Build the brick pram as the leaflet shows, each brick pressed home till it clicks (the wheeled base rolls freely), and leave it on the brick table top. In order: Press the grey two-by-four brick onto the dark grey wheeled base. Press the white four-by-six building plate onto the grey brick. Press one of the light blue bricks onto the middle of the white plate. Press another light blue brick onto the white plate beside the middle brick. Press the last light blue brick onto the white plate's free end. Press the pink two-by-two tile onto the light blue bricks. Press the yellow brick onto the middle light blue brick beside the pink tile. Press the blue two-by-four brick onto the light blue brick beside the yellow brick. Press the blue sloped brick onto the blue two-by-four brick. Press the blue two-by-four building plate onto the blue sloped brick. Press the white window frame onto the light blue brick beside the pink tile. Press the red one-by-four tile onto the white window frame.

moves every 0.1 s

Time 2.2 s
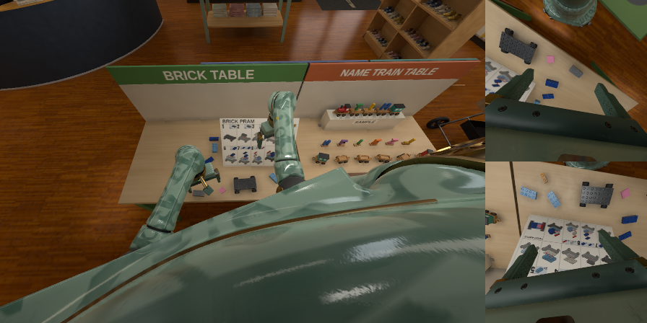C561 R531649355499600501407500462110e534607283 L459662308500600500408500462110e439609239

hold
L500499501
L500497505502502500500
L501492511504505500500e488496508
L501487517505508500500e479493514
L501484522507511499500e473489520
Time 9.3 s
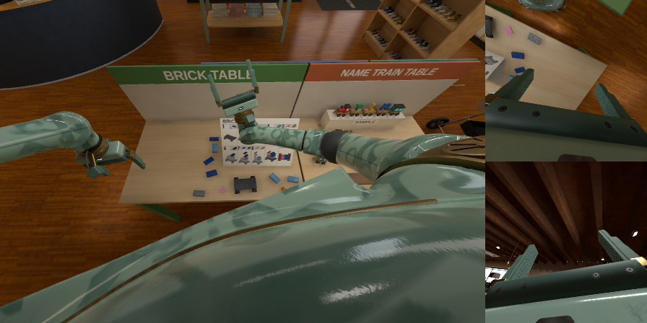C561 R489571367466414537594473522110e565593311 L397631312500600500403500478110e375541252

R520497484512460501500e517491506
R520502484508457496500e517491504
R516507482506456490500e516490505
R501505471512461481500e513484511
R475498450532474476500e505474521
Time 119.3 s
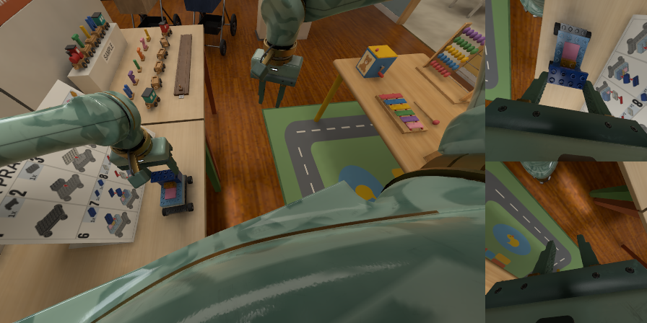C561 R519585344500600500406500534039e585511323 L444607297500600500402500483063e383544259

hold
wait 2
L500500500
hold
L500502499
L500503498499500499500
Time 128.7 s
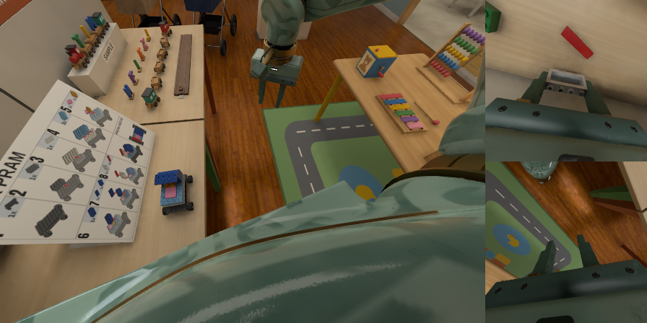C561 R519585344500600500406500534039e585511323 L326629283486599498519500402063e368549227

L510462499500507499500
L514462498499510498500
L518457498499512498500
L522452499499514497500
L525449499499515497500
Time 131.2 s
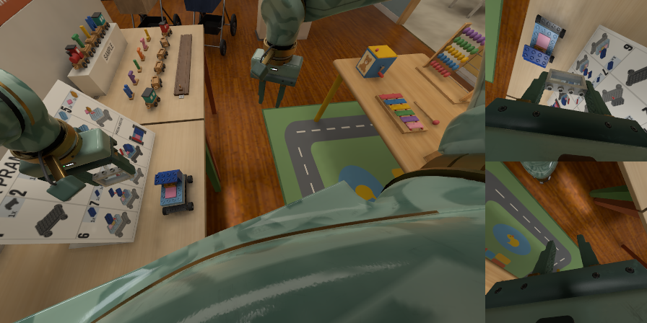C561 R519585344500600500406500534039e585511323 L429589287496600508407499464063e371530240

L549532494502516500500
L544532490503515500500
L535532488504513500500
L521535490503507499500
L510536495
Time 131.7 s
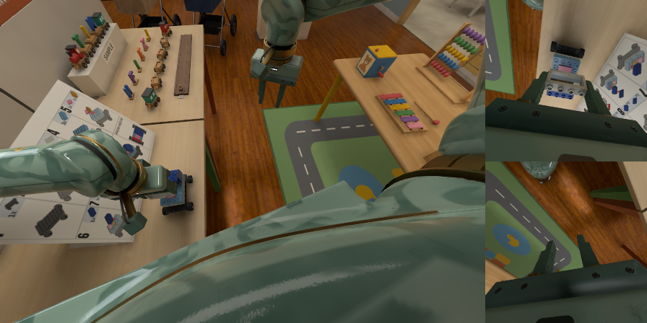C561 R519585344500600500406500534039e585511324 L446606282497599513401500483063e379542255

L503529498
L501520499501501500500
L500510499
L500503500500500500500
hold
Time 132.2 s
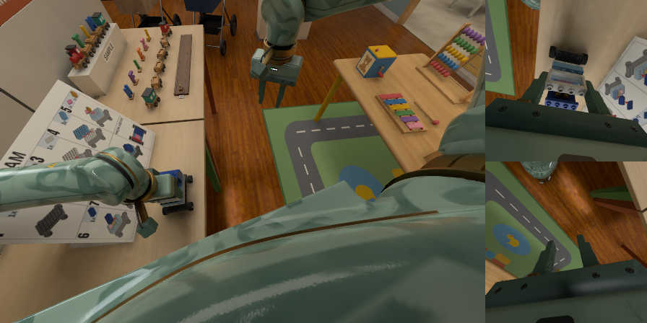C561 R519585344500600500406500534039e585511324 L447614282498599513401500483063e379550254

L500499500
hold
hold
L500499499
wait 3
L500502499
L500504499501500500500
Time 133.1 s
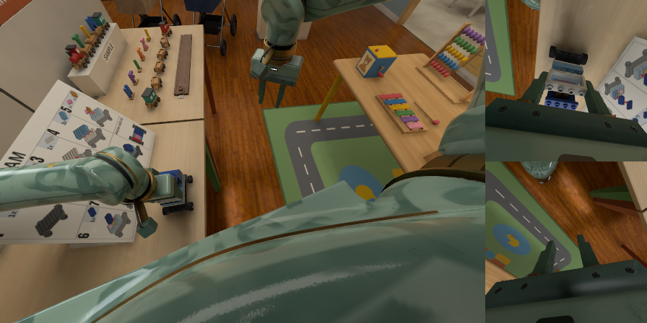C561 R519585344500600500406500534039e585511323 L447614282498599513401500483063e379550254

L500505499
L500505499
hold
L500501500
L500501501
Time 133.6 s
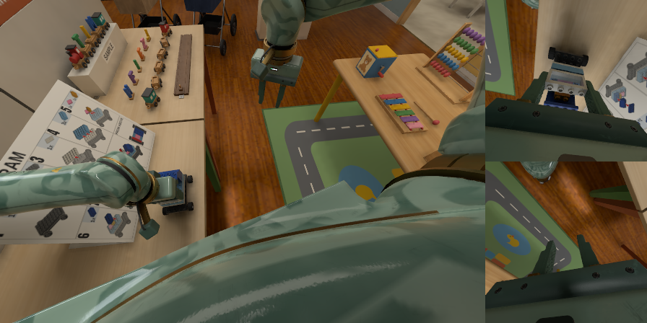C561 R519585344500600500406500534039e585511323 L447616282498599514401500483063e379551253

L500501500
L499501499
L498501499
L499503500
L500504500
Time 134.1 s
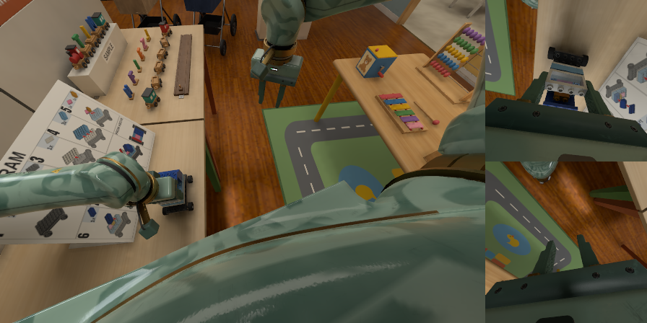C561 R519585344500600500406500534039e585511324 L446617282498599514401500483063e379552253

hold
hold
hold
L500506499
L500508499
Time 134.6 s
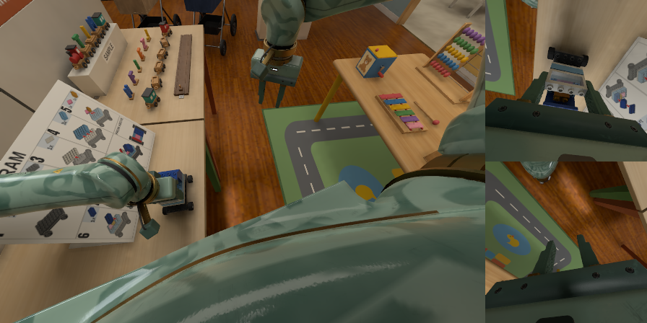C561 R519585344500600500406500534039e585511324 L446617282498599515401500483063e379552253

L500509500
L500509499
hold
hold
hold
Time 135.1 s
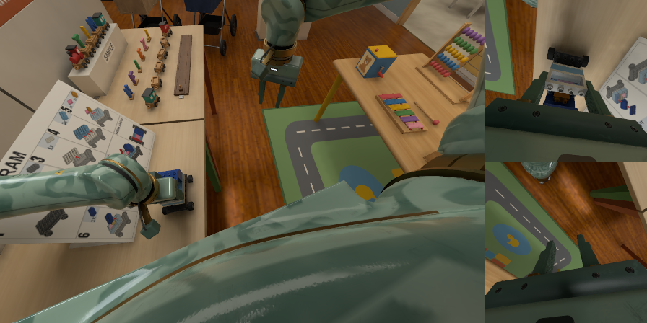C561 R519585345500600500406500534039e585511324 L446618283498599515401500483063e379553253

hold
L500505499
L500501499499500500515
L500500500
L500500500500500500500
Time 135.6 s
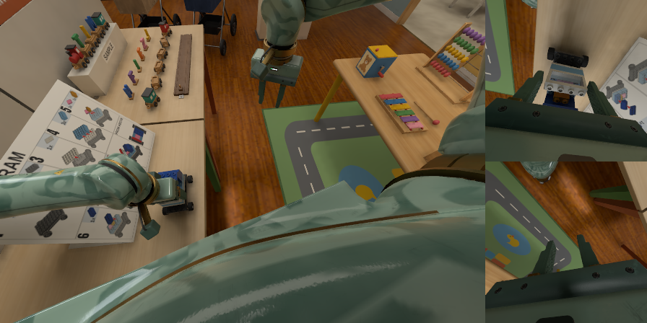C561 R519585344500600500406500534039e585511323 L446617282498599514401500483078e379552253

hold
L500498499
L500493500
L500485500
L500475500e499485503
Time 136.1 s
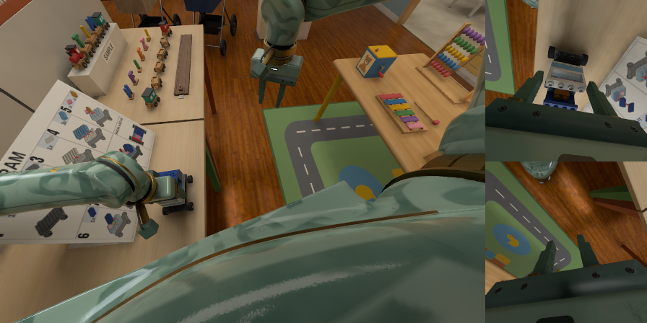C561 R519585344500600500406500534039e585511323 L446616282498599515401500483078e379550253

L499468500
L494466503499498500500
L485467507498496499500
L473468510496492498500
L461469510496490498500
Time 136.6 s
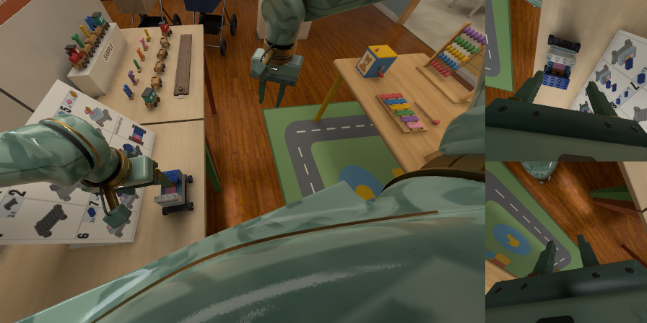C561 R519585344500600500406500534039e585511323 L440597285498599512403501477078e375537249

L456469507497488498500
L454469503498488499500
L454469499498488499500
L454469497499488499500
L453470497499488499500
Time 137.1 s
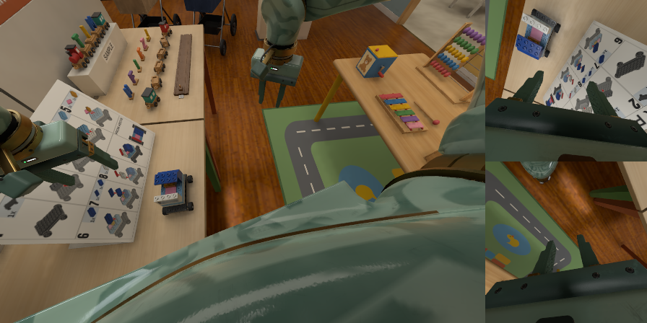C561 R519585344500600500406500534039e585511323 L416581286500600508410503457078e367528229

L452472496499488499500
L451474496499488499500
L450476496499487499500
L448481497500487499500
L447487497500488499500
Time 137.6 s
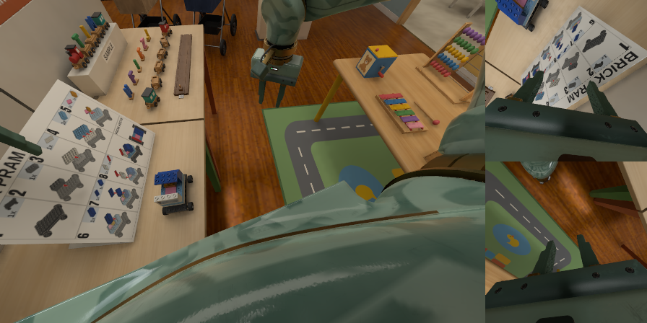C561 R519585344500600500406500534039e585511323 L389567285501600507422506438078e365526214

L445495496499488499500
L445503497499488499500
L448514497499488499500
L451524498499488500503
L458536498499489500500
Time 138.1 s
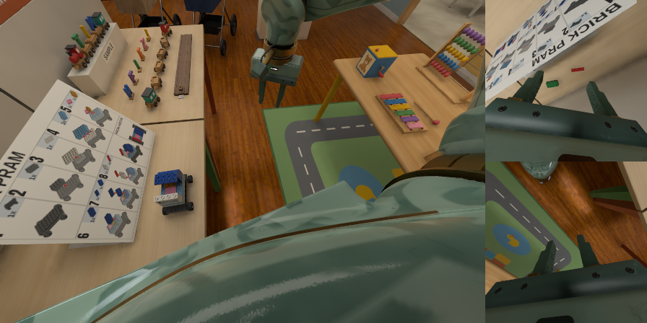C561 R519585344500600500406500534039e585511323 L362571283504600506438507422081e365529209

L465544499498490500500
L470549500498490500500
L474551500498491501500
L478553500498491501500
L482554500498491501503
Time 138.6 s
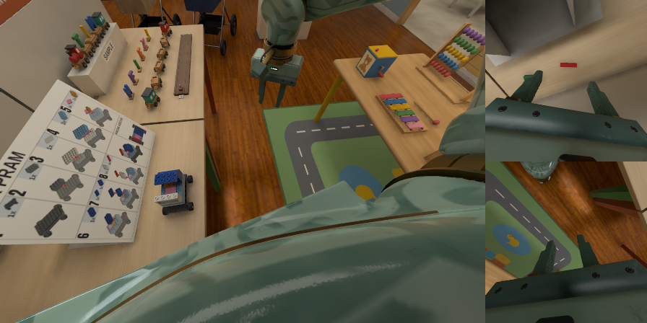C561 R519585344500600500406500534039e585511323 L346596283504600503453505412081e365536212

L485555501498490502500
L488556502498490503500
L492553502499491503500
L495548501499493503500
L497536501499495502500
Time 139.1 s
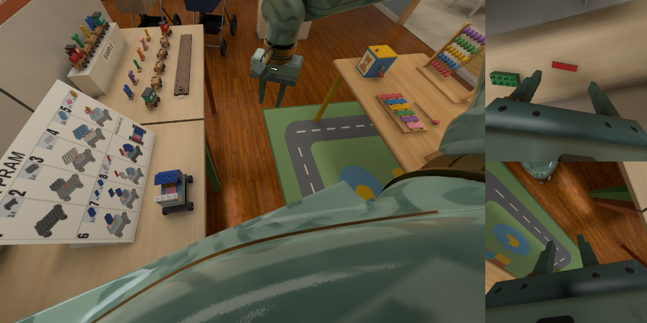C561 R519585344500600500406500534039e585511323 L340620283502600501467501406084e366545220

L499523501499497501500
L500510501500498501500
L500503500
hold
hold
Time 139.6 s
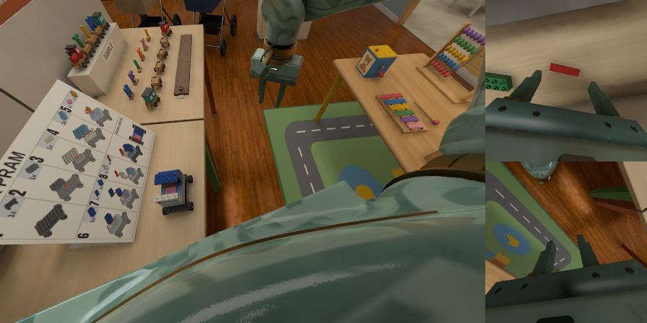C561 R519585344500600500406500534039e585511323 L339629284500600500471500404084e367548222

hold
hold
L501500500
hold
L501500500
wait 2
L501504500
L501510500
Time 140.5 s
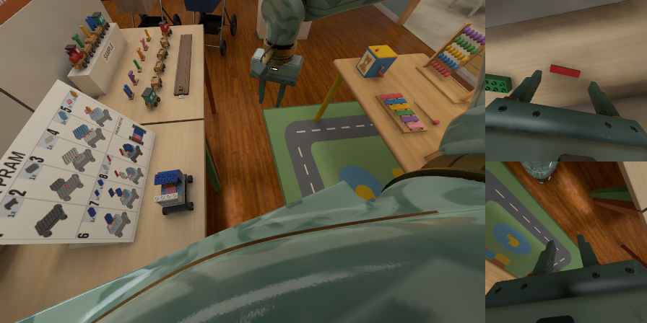C561 R519585344500600500406500534039e585511323 L340630284500600500471500404084e367548222

L502518501
L502523502500501500500e503507511
L502520500e503506508
L501513500
L500507499
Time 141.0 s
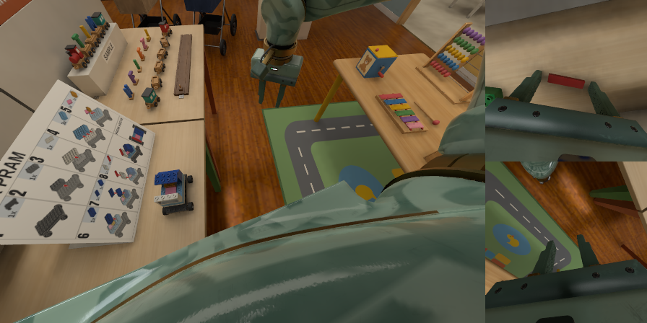C561 R519585344500600500406500534039e585511323 L340640284500600500470500404084e368552226

hold
hold
hold
L500499500500500500460
L500499500500500500460
L501499500500500500460
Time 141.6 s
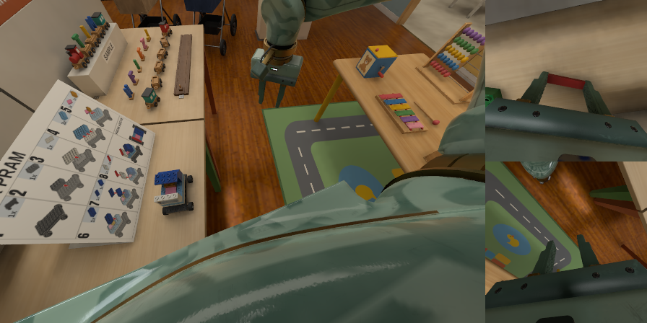C561 R519585344500600500406500534039e585511323 L340640284500600500470500404063e368553226

L501500500500500500490
L500496500500500500490
L500491500500500500490
L500480499
L501469499500501500500
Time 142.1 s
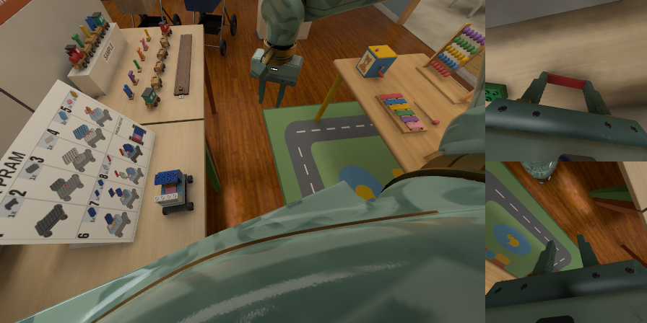C561 R519585344500600500406500534039e585511323 L340634284500600500470500405063e368551225

L502458498500504499500
L505451498500507498500
L507447498501509497500
L508446497501509497500
L511446497500509498500
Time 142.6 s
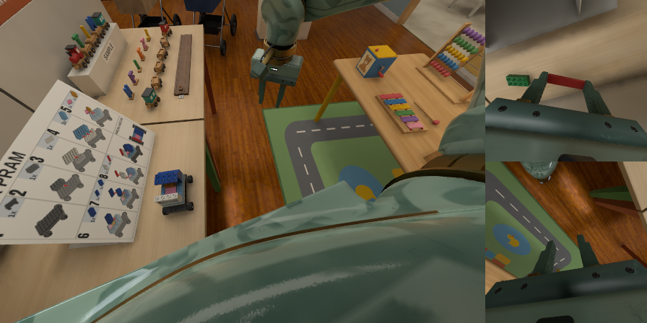C561 R519585344500600500406500534039e585511323 L343608283503600502458503409063e365541216

L515447498500510499500
L519448499500510499500
L522449499500509499500
L524451499500509499500
L527452499500510500500
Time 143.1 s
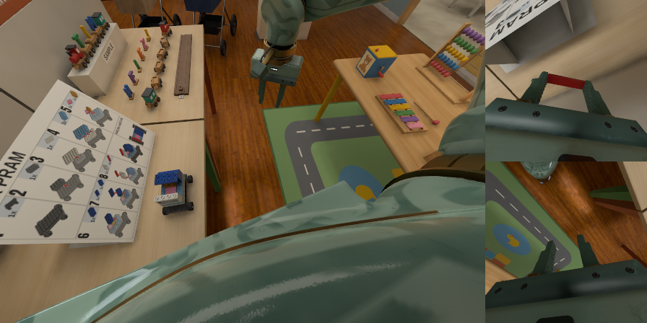C561 R519585344500600500406500534039e585511323 L354581283503600502443504418063e365534211

L533456499500510500500
Re500500500 L539462499500511500500e501484500
L545472500500511500500
L550483500500511500500
L554495500499512500500
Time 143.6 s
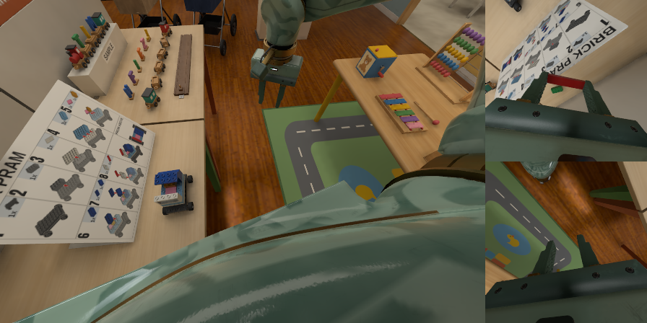C561 R519585344500600500406500534039e585511324 L376566283502600502428503431063e365527211

L555504500499512500500
L554512500499512500500
L553518500499511500500
L551523499500511500500
L550526499500512500500
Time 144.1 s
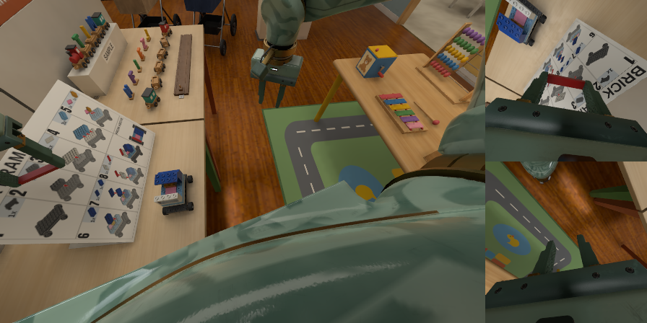C561 R519585344500600500406500534039e585511323 L401573283500600501416501446063e366527220

L549527499500512500500
L548528499499512500500
L547529499499512499500
L547530499500512499500
L546530499500511500500
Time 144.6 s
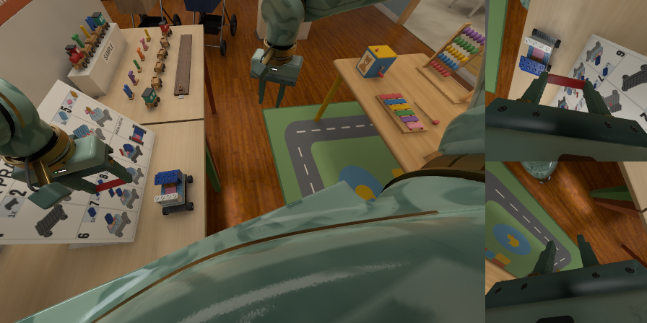C561 R519585344500600500406500534039e585511323 L428590282500600500405500467063e370532237

L546531499500511500500
L543531499500511500500
L537531499500510499500
L526527499500507499500
L513521499
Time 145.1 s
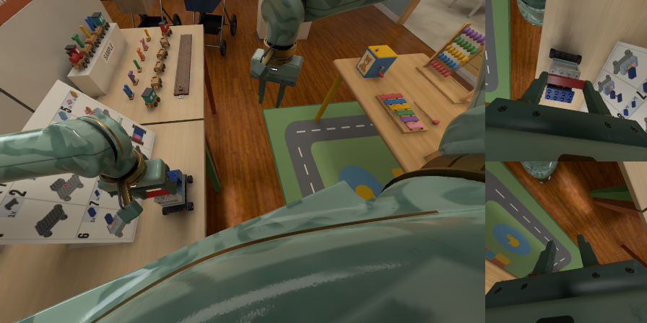C561 R519585344500600500406500534039e585511323 L446605282500600499401500483063e379541255

L504513499
hold
L500501500
hold
hold
L500502499
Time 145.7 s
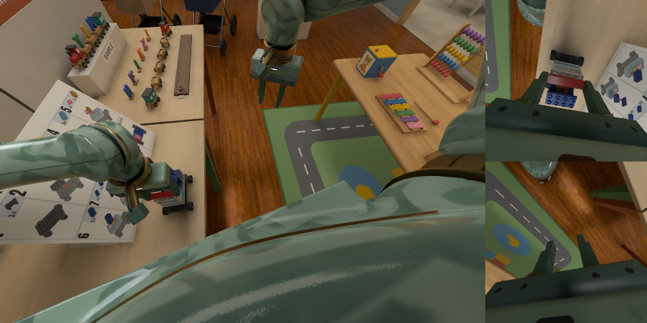C561 R519585344500600500406500534039e585511323 L447608282500600500401500483063e380544256

L500503499501501500500
L500504499
L500504499
L500504499
L500504499
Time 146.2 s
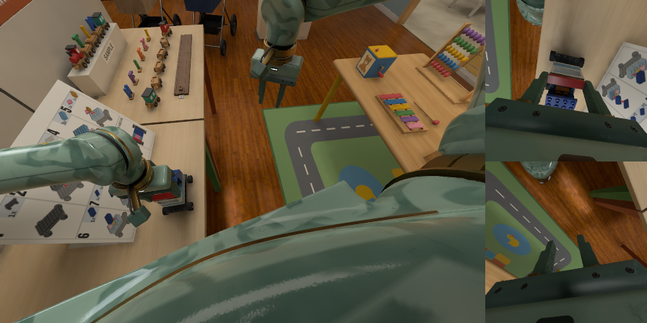C561 R519585344500600500406500534039e585511323 L447610282500600500401500484063e380546255

L499503499
L499502499
L499503500
L500505500
hold
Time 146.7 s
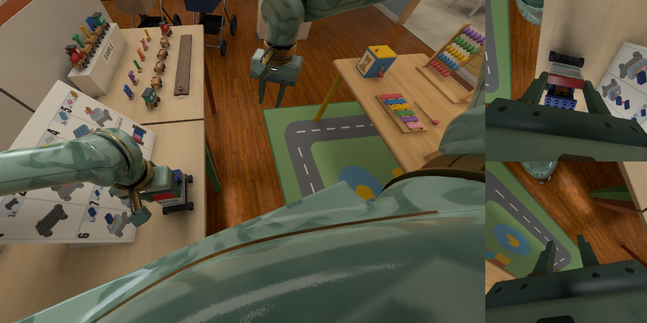C561 R519585344500600500406500534039e585511324 L446611282500600501401500484063e380546255

hold
hold
L500506499
L500508499
L500508500
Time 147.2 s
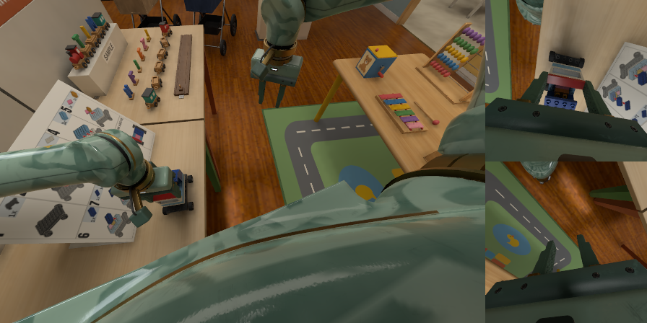C561 R519585345500600500406500534039e585511324 L446611282500600501401500484063e380547255

L501510500
L501510499
hold
hold
L501505499
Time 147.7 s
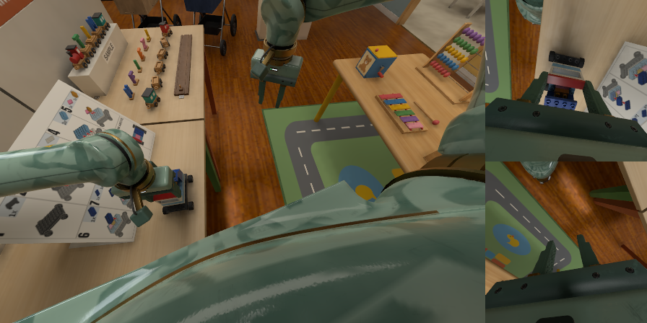C561 R519585345500600500406500534039e585511324 L446611282500600501401500484063e380547256

L501501499499500500515
L501500500
hold
hold
L500498499
